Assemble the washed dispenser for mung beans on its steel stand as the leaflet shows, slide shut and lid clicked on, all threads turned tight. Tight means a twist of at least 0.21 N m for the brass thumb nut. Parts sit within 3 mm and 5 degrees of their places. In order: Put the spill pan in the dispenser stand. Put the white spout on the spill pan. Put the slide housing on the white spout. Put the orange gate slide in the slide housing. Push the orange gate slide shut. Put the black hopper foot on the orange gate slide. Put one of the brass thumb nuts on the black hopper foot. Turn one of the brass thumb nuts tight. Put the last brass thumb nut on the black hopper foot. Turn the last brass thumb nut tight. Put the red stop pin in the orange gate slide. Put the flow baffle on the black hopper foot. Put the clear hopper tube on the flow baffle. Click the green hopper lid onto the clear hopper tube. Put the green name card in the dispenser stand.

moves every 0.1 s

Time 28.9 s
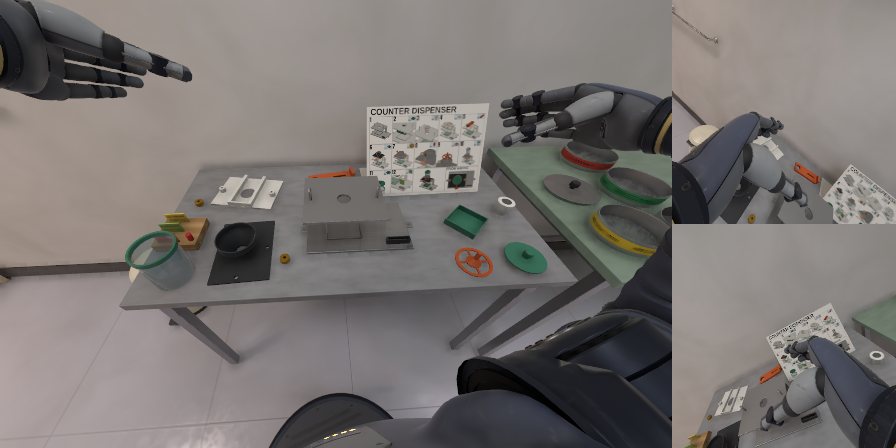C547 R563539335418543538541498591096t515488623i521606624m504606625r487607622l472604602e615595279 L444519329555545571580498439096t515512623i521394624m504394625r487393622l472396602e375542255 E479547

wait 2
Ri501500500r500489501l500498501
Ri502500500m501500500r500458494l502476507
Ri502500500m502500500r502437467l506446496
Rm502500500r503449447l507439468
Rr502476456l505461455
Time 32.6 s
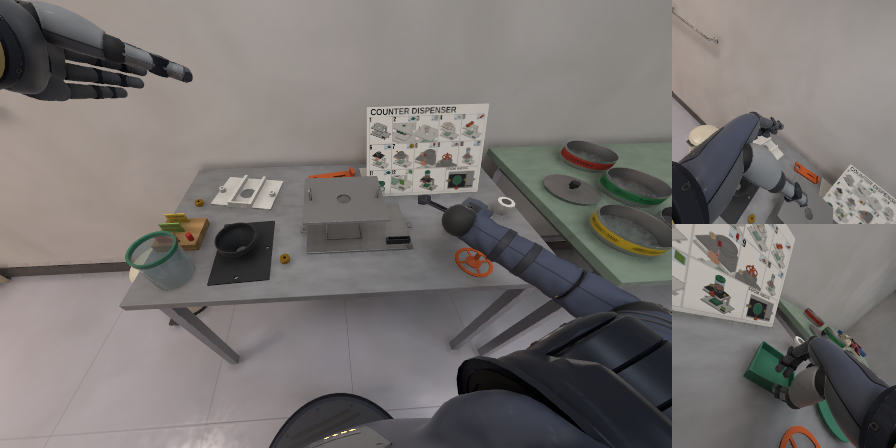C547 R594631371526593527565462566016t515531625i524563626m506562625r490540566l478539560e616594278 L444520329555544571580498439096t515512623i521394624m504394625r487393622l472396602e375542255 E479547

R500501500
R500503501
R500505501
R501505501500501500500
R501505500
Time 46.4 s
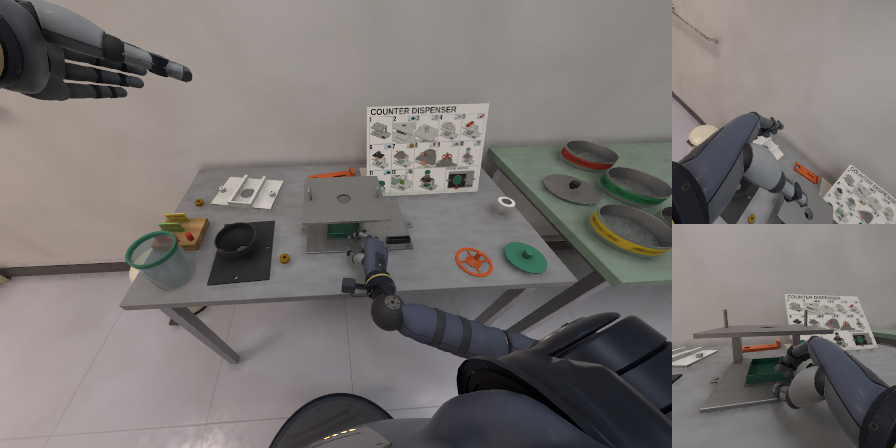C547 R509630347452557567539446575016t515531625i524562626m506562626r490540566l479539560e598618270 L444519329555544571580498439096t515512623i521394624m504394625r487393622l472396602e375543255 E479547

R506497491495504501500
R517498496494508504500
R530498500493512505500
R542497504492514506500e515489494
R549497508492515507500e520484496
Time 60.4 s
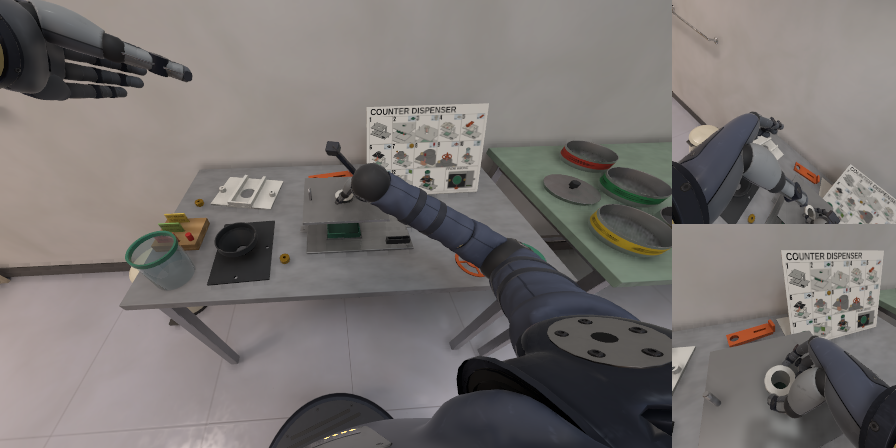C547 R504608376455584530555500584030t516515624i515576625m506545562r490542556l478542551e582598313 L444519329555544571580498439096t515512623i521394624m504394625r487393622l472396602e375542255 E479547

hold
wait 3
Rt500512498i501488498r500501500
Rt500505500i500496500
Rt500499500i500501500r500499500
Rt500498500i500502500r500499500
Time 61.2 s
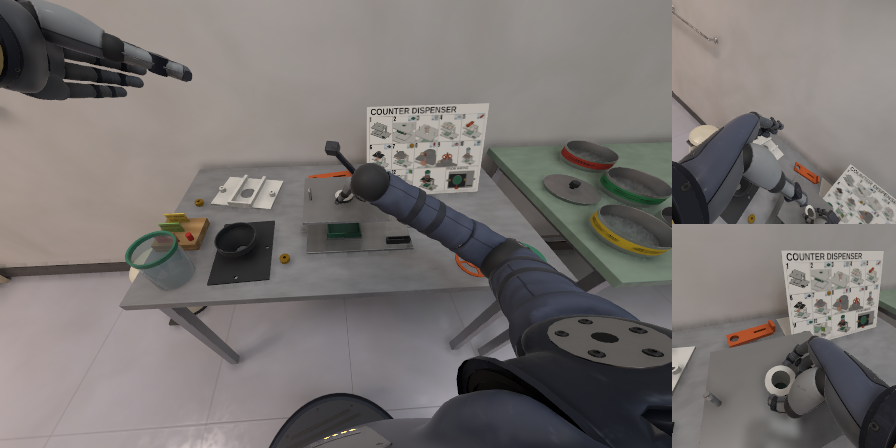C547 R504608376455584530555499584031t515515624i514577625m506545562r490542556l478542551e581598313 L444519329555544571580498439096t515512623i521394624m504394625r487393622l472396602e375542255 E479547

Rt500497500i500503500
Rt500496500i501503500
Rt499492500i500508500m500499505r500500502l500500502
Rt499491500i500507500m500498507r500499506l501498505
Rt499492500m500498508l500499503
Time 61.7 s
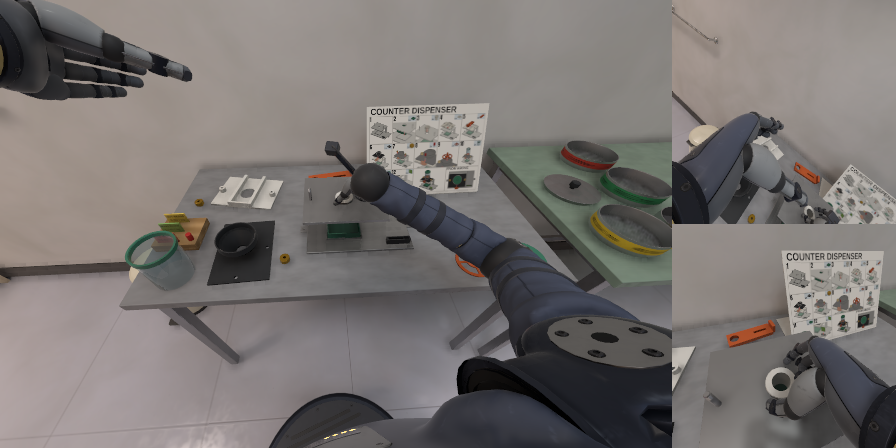C547 R504608376455584530555499584042t516508624i515585625m506543567r490541559l478541553e581598313 L444519329555544571580498439096t515512623i521394624m504394625r487393622l472396602e375542255 E479547

Rt499495500m500500506r500499503l501498505
Rm500501505r500500502
Rt498499500r500500502
R500499499t498500500r500500502l500500502
R502493498t498501499r500500502
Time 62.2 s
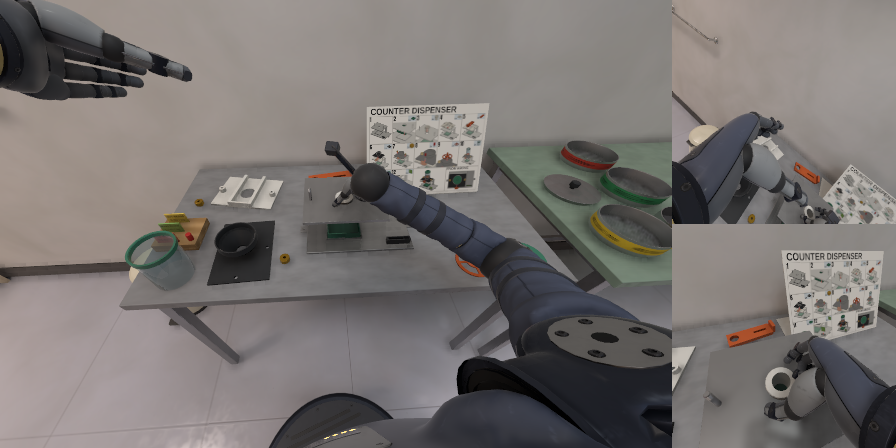C547 R504608375455584530555499584047t515503625i515587625m506544574r490540564l479539558e581598313 L444519329555544571580498439096t515512623i521394624m504394625r487393622l472396602e375542255 E479547

R504485497t499502499r500500502
R504481497501498499500t500503500
R502481498502496497500t501503500
R498476501504493495500
R494468504506490492500t501501500
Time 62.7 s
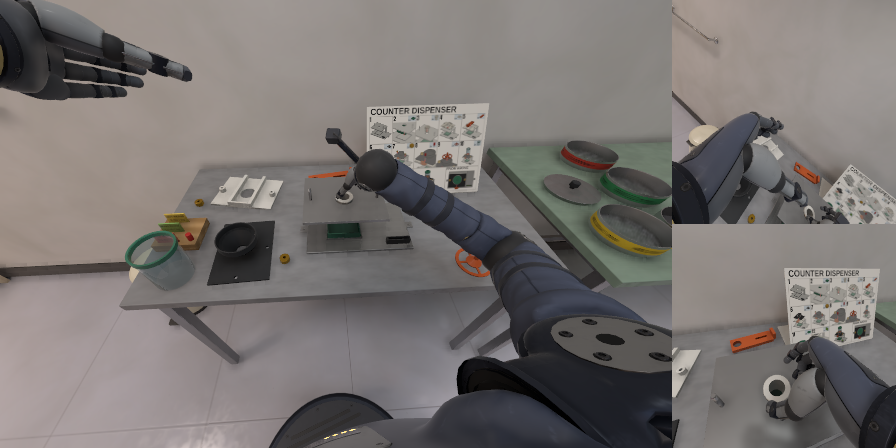C547 R505598375457585530549494587043t515507624i515587625m506544574r490540566l478539559e582594316 L444519329555544571580498439096t515512623i521394624m504394625r487393622l472396602e375542255 E479547

R488462506507488491500
R483458507508487491500e490478517
R482460508508488493500e489477516
R484465507507490494500
R487473505505492495500
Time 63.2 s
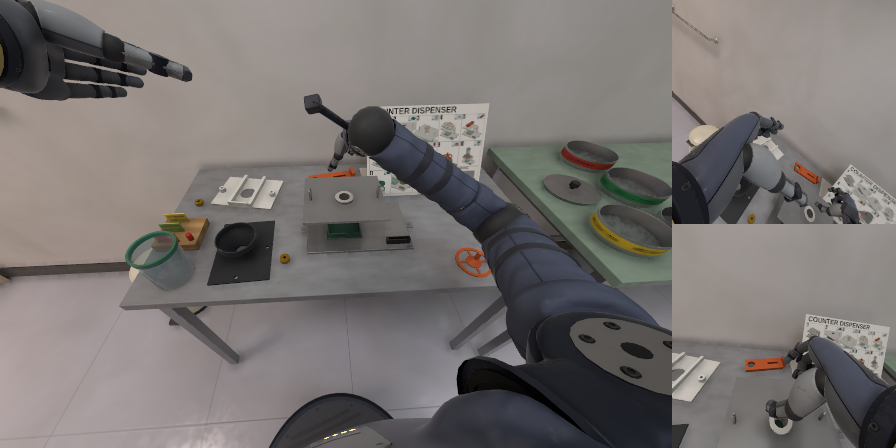C547 R497577378463587533527476593043t515507624i515587625m506544574r490540566l478539559e576583324 L444519329555544571580498439096t515512623i521394624m504394625r487393622l472396602e375542255 E479547

R491480504504494497500
R495489502
hold
hold
hold
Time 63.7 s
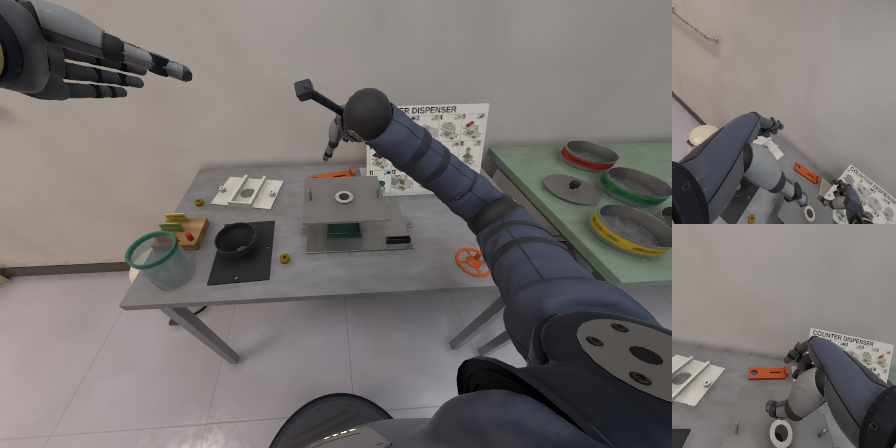C547 R494571380464587535522472593043t515507624i515587625m506544574r490540566l478539559e573580326 L444519329555545571580498439096t515512623i521394624m504394625r487393622l472396602e375542255 E479547

B503500500
B515500500
B530500500
B543500500
B550500500
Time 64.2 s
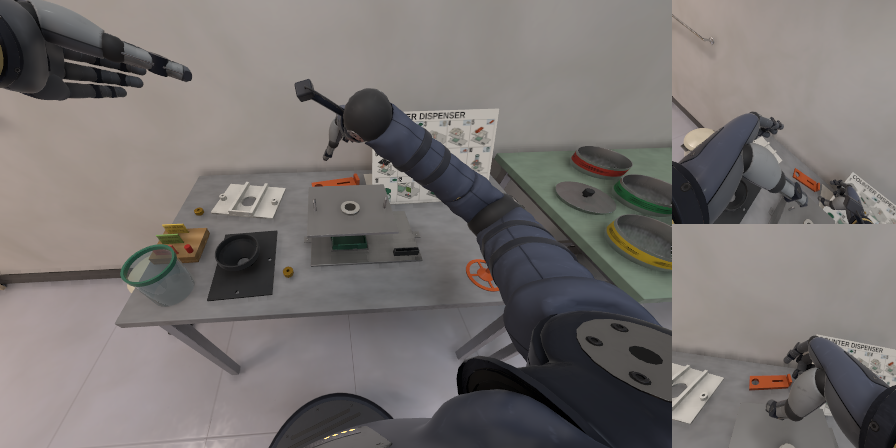C547 R494571380464587535522472593043t515507624i515587625m506544574r490540566l478539559e575581323 L444519329555544571580498440096t515512623i521394624m504394625r487393622l472396602e376542253 E479547

B549500500
B541500501
B528500501
B512500499
B502500492
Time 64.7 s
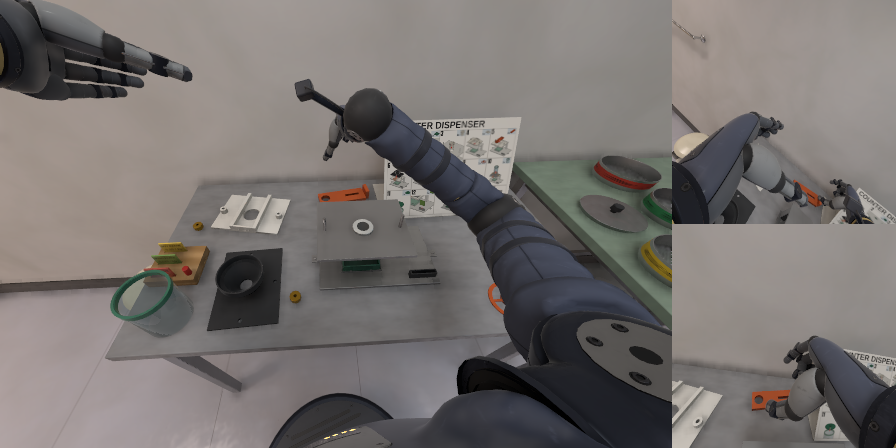C548 R494572379464587534522472594043t515507624i515587625m506544574r490540566l478539559e574580325 L444520329555545571579498439096t515512623i521394624m504394625r487393622l472396602e376542254 E479547

B499500480
R502499499 L502499499 B500500466
B500500453
R502502503500500500500 L502501503 B500500443
B500500436
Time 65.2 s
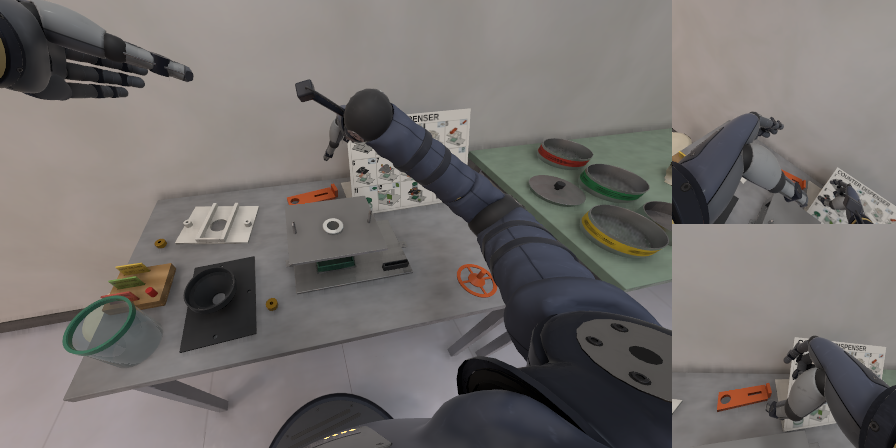C547 R495572380464587535522472593043t515507624i515587625m506544574r490540566l478539559e571580327 L444520329555545571579498439096t515512623i521394624m504394625r487393622l472396602e375542252 E479547

R502498498 B500500430
R501499499 B500500427
L500500501 B500500428
B500500431
B500500437
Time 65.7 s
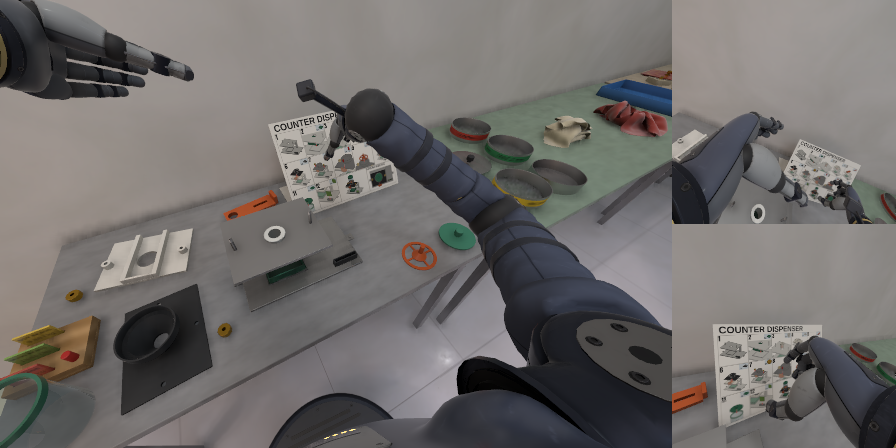C547 R495571380464587535522472593043t515507624i515587625m506544574r490540566l478539559e571581327 L444519329555545571580498439096t515512623i521394624m504394625r487393622l472396602e374542252 E479547

B500500445
B500500456
R498500499 L499500499 B500500468
L498500499 B500500482
hold
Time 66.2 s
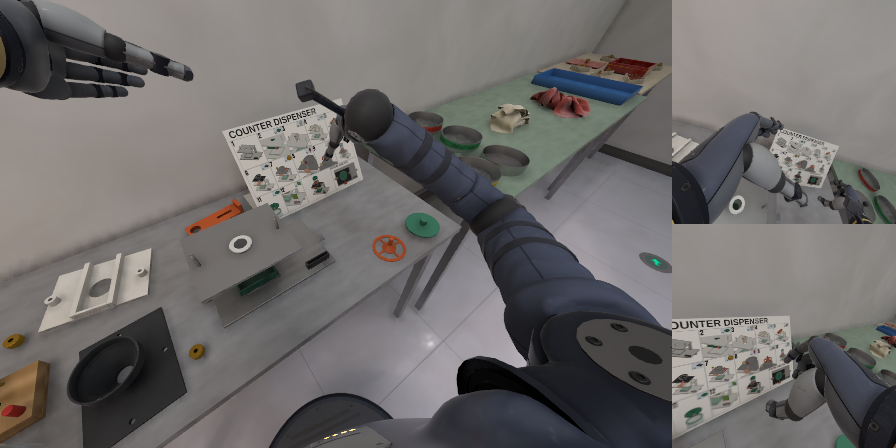C547 R495571380464587535522472593043t515507624i515587625m506544574r490540566l478539559e573581326 L444519329555545571580498439096t515512623i521394624m504394625r487393622l472396602e375542255 E479547

R498499500 L498500498
R498499500
hold
hold
hold
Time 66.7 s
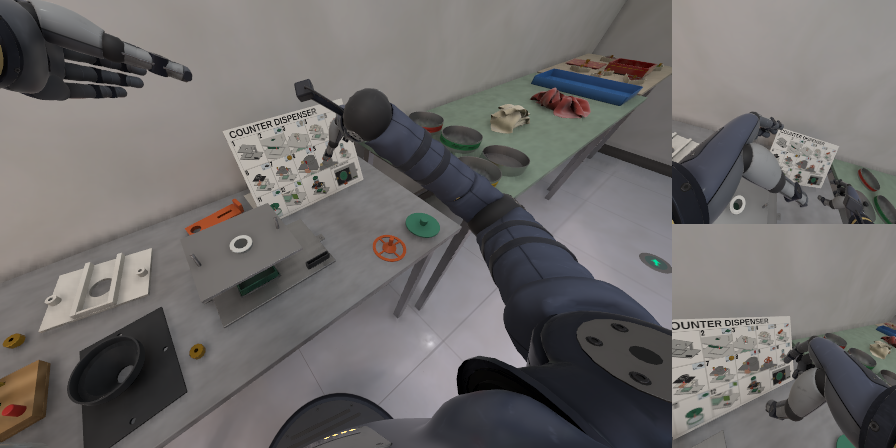C547 R494571380464587535522471593043t515507624i515587625m506544574r490540566l478539559e573581326 L444519328555545571580498439096t515512623i521394624m504394625r487393622l472396602e375542255 E479547

hold
Li501500500m501500500r500516501l500505502
Li502500500r500543492l502529507
Li502500500m502500500r502562465l506558491
Lr503548448l507558463
Ll505533455
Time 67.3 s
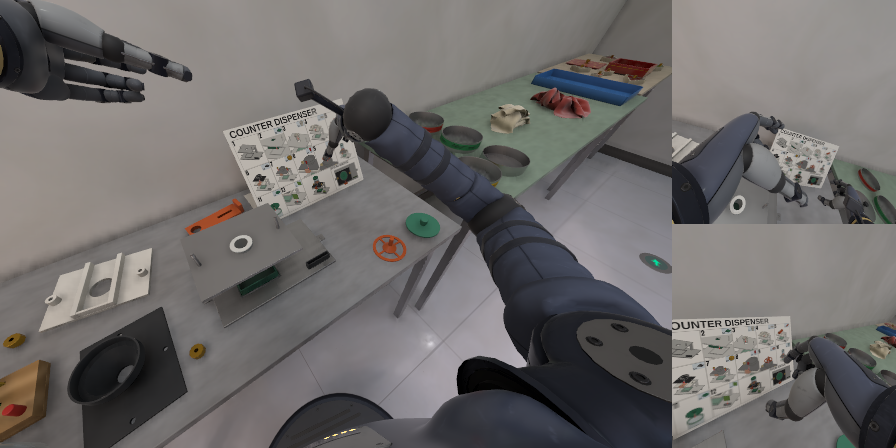C547 R494571380464587535522471593043t515507624i515587625m506544574r490540566l478539559e573581326 L444519328555545571580498439096t515512623i523394624m506394625r489457589l478454594e375542255 E479547

Ll501507467
Ll500500489
Lr500499495l500500495
L494506500498498500500
L486514500495496500500r500500498
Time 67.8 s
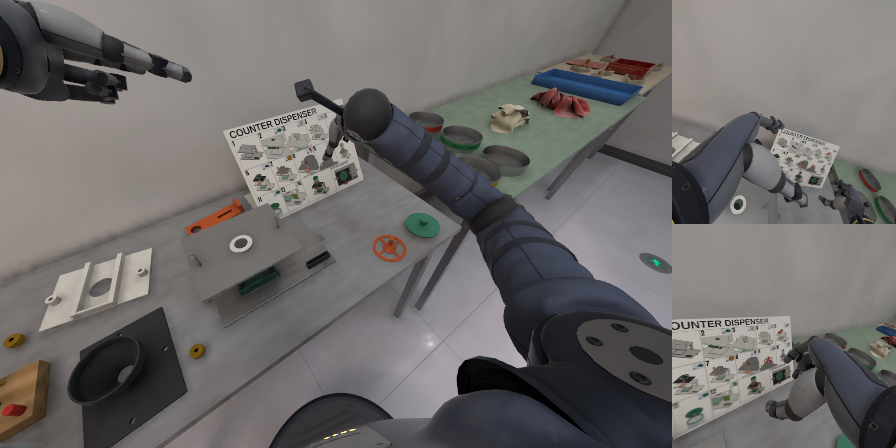C547 R494571380464587535522471593043t515507624i515587625m506544574r490540566l478539559e573581326 L443520329554545571580498440096t515512623i523394624m506394625r490460567l478461560e375543255 E479547

L476524499492494500500r500500499
L468531499490492500500
L464535499488490499500
L464536499487489500500
L464536499488488501500e492508485
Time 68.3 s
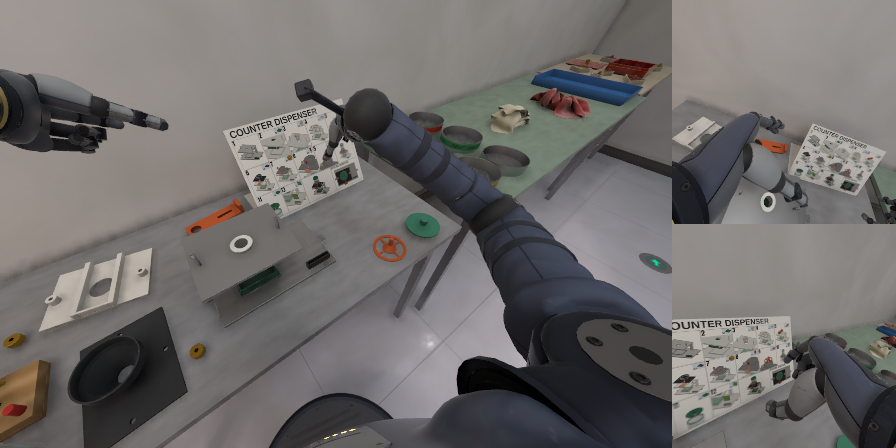C547 R494571380464587535522471593043t515507624i515587625m506544574r490540566l478539559e574581326 L428536328545557569588488453096t515512623i523394624m506394625r490460566l478461560e370549247 E479547

L463537499488487501500e493506485
L463536498489487501500
L463536498489488501500
L462536498489488501500
L463537497490488502500
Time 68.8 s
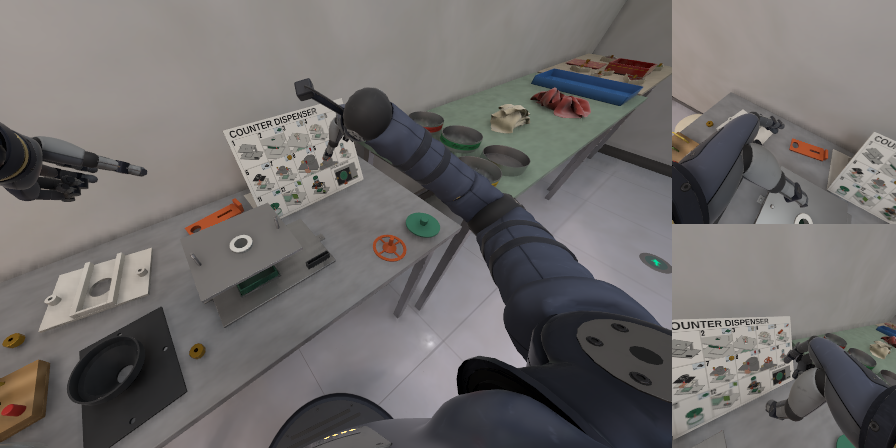C547 R494571380464587535522471593043t515507624i515587625m506544574r490540566l478539559e573580326 L404558327527573563596481481096t515512623i523394624m506394625r490460566l478461560e367554239 E479547

L464537496491488502500
L464536496492488502500
L463537496492488503500
L463537496492489503500e498506491
L464537496493490502500
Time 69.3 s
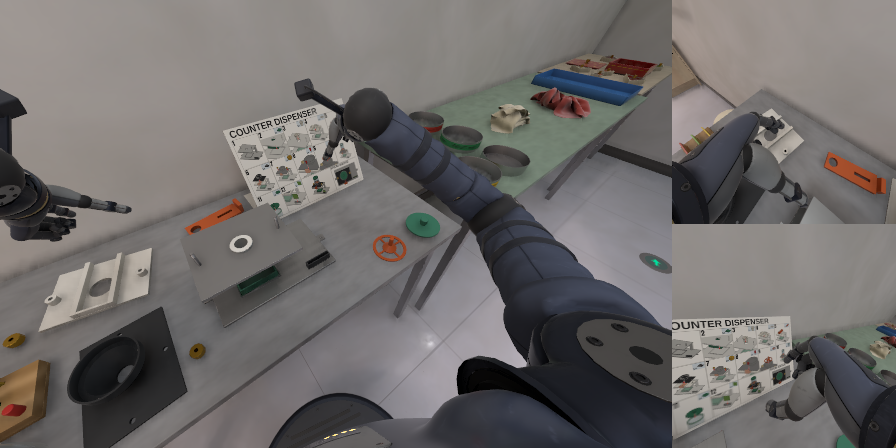C547 R494571380464587535522471593043t515507624i515587625m506544574r490540566l478539559e573580326 L385577324512583555599483503096t515512623i523394624m506394625r490460566l478461560e365559233 E479547

L464537495493490502500
L464539495493490503500
L465539496494490503500
L466539496494491503500
L467540496495491503500e501508500
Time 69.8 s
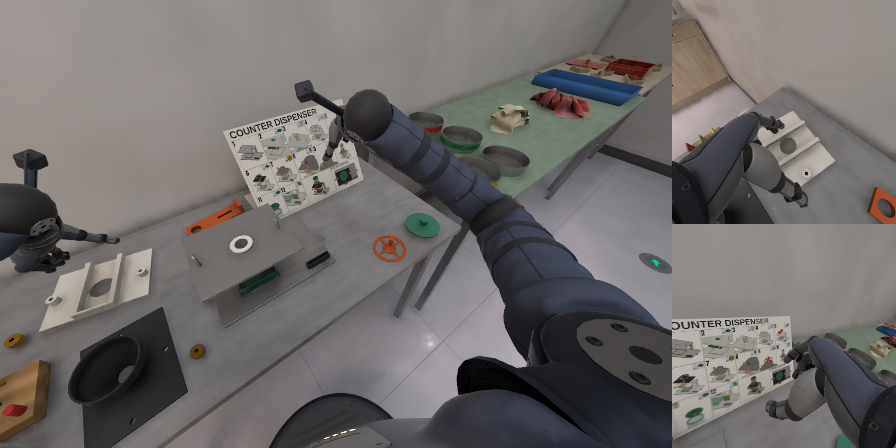C547 R494572380464587535522471593043t515507624i515587625m506544574r490540566l478539559e574581326 L363602321498590544596490525096t515512623i523394624m506394625r490460566l478461560e365566230 E479547

L469541497495491503500
L470541498495492503500
L475539499495493502500
L480535500496493502500
L487528501497495503500
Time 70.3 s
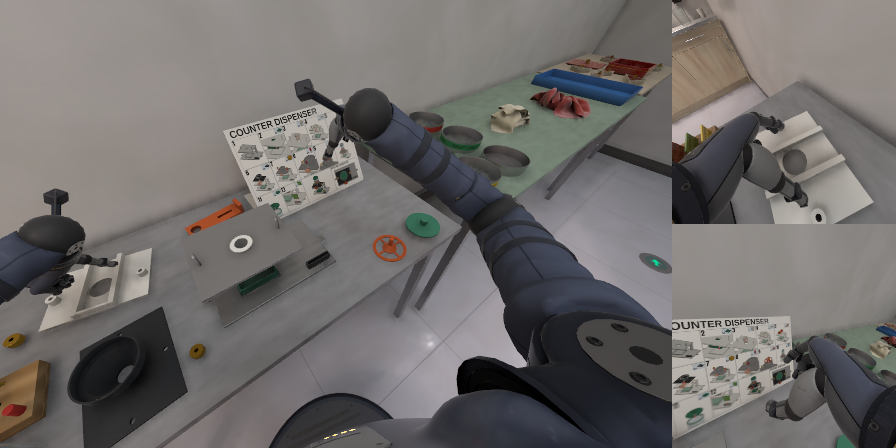C547 R494571380464587535522471593043t515507624i515587625m506544574r490540566l478539559e574580326 L347623320488593534592497540096t515512623i523394624m506394625r490460566l478461560e367572234 E479547

L493522501497496502500
L497512501
L500504501
hold
hold
hold
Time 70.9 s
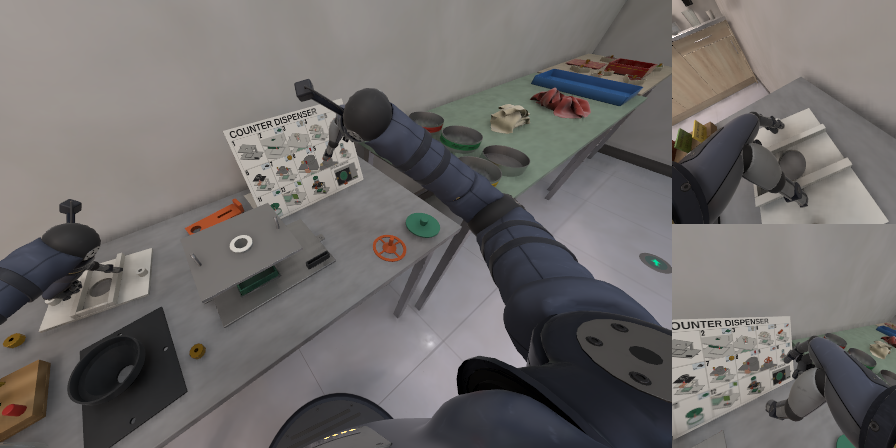C547 R494571380464587535522471593043t515507624i515587625m506544574r490540566l478539559e573581326 L345630320485594531590500543096t515512623i523394624m506394625r490460566l478461560e368574237 E479547

hold
L500501500
L500503500
L500505501
L500505501
L500505501
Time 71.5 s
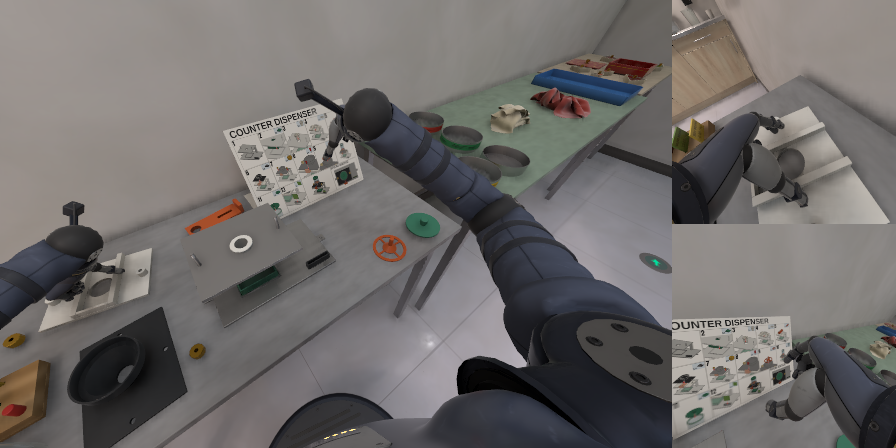C547 R494571380464587535522471593043t515507624i515587625m506544574r490540566l478539559e573580326 L345632321485594531590500543096t515512623i523394624m506394625r490460566l478461560e369575237 E479547

L499505501e501500504
L499505501e501500504
L500505501e501501503
L500505501e501501502
L500505501
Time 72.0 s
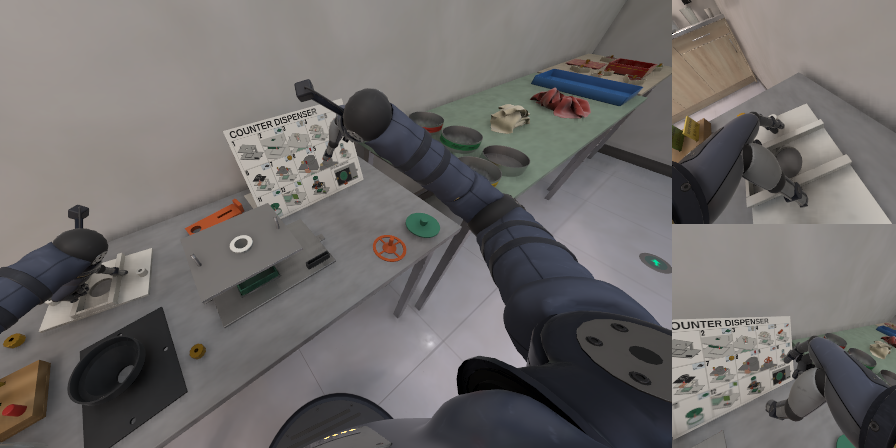C547 R494571380464587535522471593043t515507624i515587625m506544574r490540566l478539559e573581326 L345635321485594531590500543096t515512623i523394624m506394625r490460566l478461560e369576238 E479547

L500505501
L499505501500499501500
L499505500
L500503500500500500500
hold
hold
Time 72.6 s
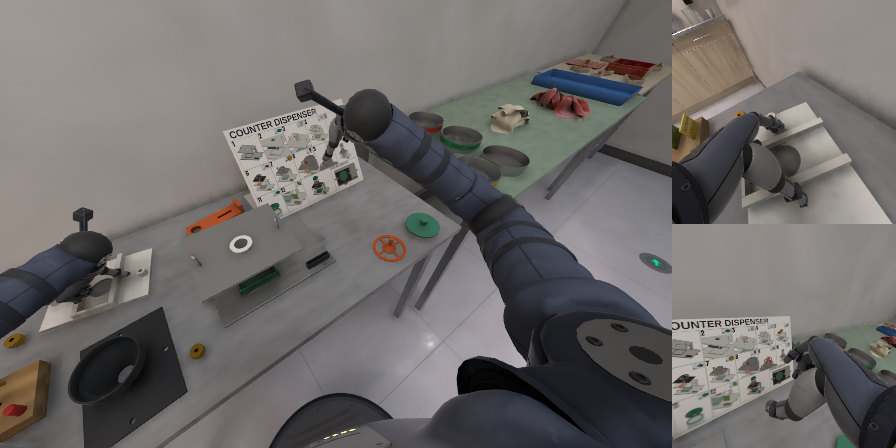C547 R494571380464587535522471593043t515507624i515587625m506544574r490540566l478539559e573581326 L345637322484594531590501544096t515512623i523394624m507394625r490460566l478461560e370577239 E479547

Lt500498501i500504501m500503500
Lt500495501i500508501m500505500
Lt500496501m500506500
Lt500493501i501505500m500506501
Lt500494500i501505500m499507501
Li500505500
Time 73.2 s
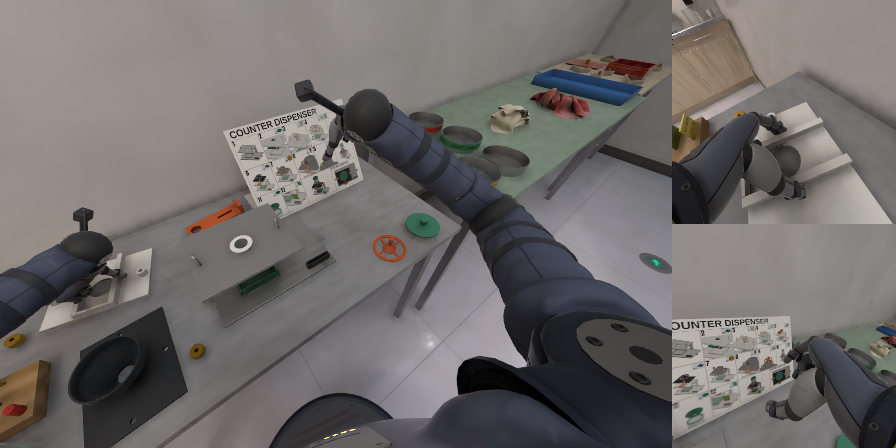C547 R494571380464587535522471593043t515507624i515587625m506544574r490540566l478539559e573581326 L344637322484594531590501544087t515504624i524405625m507398625r490460566l478461560e370577239 E479547

Lt500501500i500505500
Li500499500m499506500
Li500499500
Lm499506500
Lm499506501
Lm500506501
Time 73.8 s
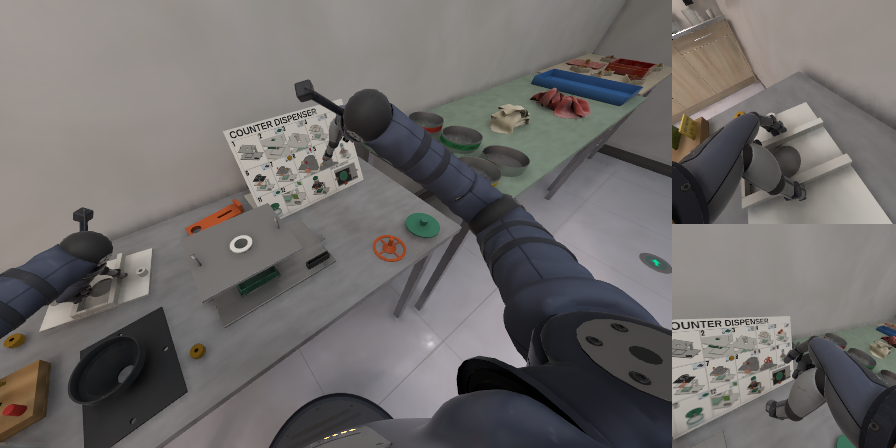C547 R494571380464587535522471593043t515507624i515587625m506544574r490540566l478539559e573581326 L344637322484594531590501544086t515506624i524405625m507404625r490460566l478461560e370577239 E479547

Lm500506501
hold
Lm499505500
Lm499505500
Lt500496501i500503500m499502500
Lt500479502i499511501m499509500r500500498l501499498
Lt501464500i499518501m499517499r500500497
Lt502457497i499521500m499522497r500500497l501500497
L500501500i499522500r500500497l501500497
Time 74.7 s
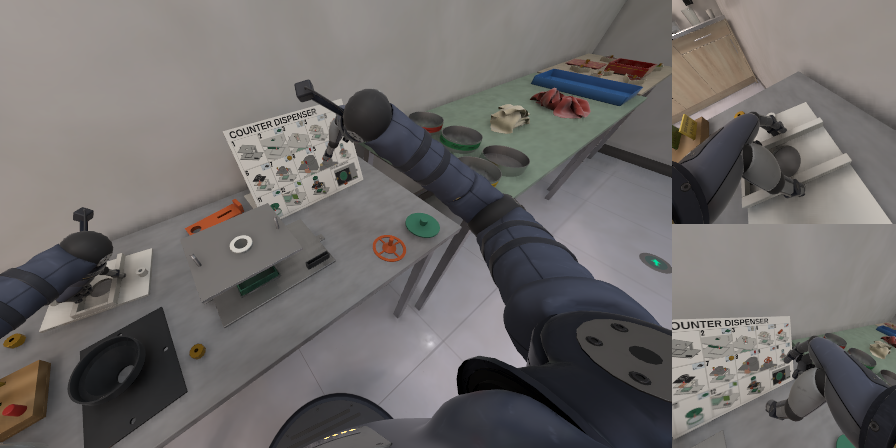C547 R494571380464587535522471593043t515507624i515587625m506544574r490540566l478539559e573581326 L345637322484594531590501543080t515501625i524407625m507406625r490460563l479461557e370577239 E479547

L500496500500502499500t502459497i499523500m499522497r500500497
L500490500500504499500r500500497l500500498
L502481500501509500500r500500497l500500498
L505474500501514500500
L510470501501517500500r500499497l500499498
